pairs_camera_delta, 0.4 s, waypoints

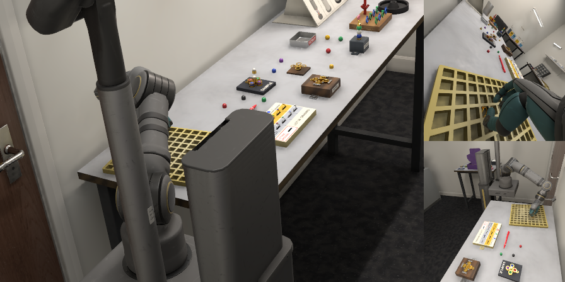R -147 -14 1981, 15 85 51, 93 -30 23, 6, tips 15 26 90, 15 53 92, 5 36 63. Base. Camera 1844, -11 -86 -50

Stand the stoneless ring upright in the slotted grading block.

position x=-1 y=+16 z=+17 grip=+1 thumb thumb_x=+0 thumb_y=+0 thumb_z=+0 index index_x=+0 index_y=+0 index_z=+0 middle middle_x=+0 middle_y=+0 middle_z=+0 | base forward=+0 left=+0 turn_left=+0.0
